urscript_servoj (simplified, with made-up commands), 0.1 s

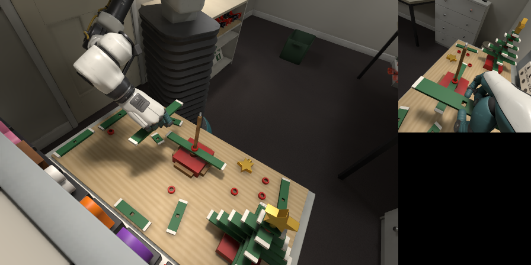R joints 29 46 90 75 -89 -11, 499 -387 189, -17 30 -94, 91 41 -3, 13, tips 17 26 107, 17 65 108, 7 45 63, -10 43 56, -22 41 51. Torso joints 363. Base. Camera 876 -555 637, -48 43 -77, 56 82 11
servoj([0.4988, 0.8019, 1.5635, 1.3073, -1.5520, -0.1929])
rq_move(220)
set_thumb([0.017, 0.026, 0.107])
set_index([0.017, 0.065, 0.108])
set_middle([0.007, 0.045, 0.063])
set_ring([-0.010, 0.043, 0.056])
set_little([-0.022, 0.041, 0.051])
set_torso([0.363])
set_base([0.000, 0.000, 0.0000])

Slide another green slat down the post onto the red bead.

servoj([0.6385, 0.7015, 1.5615, 1.2069, -1.6608, -0.1245])
rq_move(255)
set_thumb([0.018, 0.038, 0.102])
set_index([0.020, 0.052, 0.102])
set_ring([-0.011, 0.043, 0.056])
set_little([-0.021, 0.041, 0.052])
